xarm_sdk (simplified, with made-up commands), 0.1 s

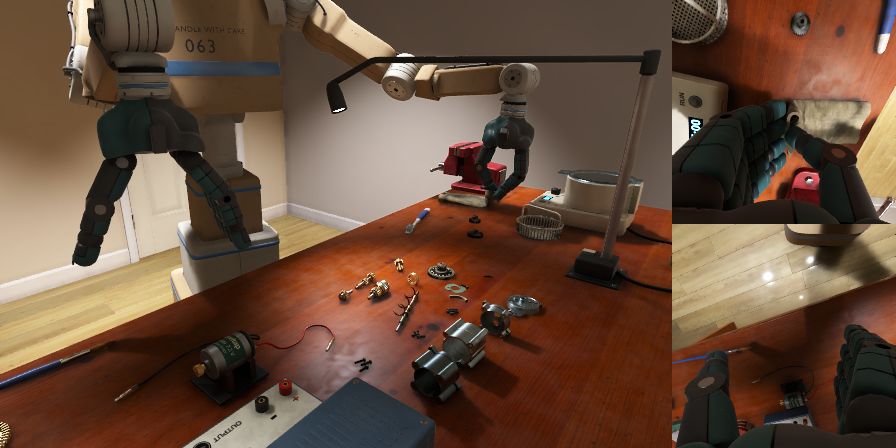R 661 -241 888, 0 0 -100, 0 100 0, 156, tips 0 -96 181, 43 93 184, 14 93 184, -14 93 184, -43 93 184. L 509 589 816, -5 -4 -100, -83 -56 6, 0, tips 0 15 181, 43 -8 184, 14 -8 184, -14 -8 184, -43 -8 184. Camera 1247 -300 1094, -83 46 -33, 48 87 0
right.set_servo_cartesian([661.2, -241.3, 887.5, -179.8, -0.1, -180.0])
right.set_gripper_position(850)
right.move_thumb(0.0, -95.8, 180.6)
right.move_index(42.7, 92.9, 183.7)
right.move_middle(14.2, 92.9, 183.7)
right.move_ring(-14.2, 92.9, 183.7)
right.move_little(-42.7, 92.9, 183.7)
left.set_servo_cartesian([508.6, 589.3, 815.9, 176.4, -0.4, -55.9])
left.set_gripper_position(0)
left.move_thumb(0.0, 14.7, 181.3)
left.move_index(42.7, -8.0, 183.8)
left.move_middle(14.2, -8.1, 183.9)
left.move_ring(-14.2, -8.1, 183.9)
left.move_little(-42.7, -8.0, 183.8)

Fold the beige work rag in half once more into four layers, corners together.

right.set_servo_cartesian([661.3, -241.4, 887.4, -179.8, -0.2, -180.0])
left.set_servo_cartesian([522.0, 597.0, 803.1, 174.9, 0.0, -55.9])
left.move_thumb(0.0, -10.2, 168.8)
left.move_index(42.7, 1.5, 179.5)
left.move_middle(14.2, 1.5, 179.5)
left.move_ring(-14.2, 1.5, 179.5)
left.move_little(-42.7, 1.5, 179.5)
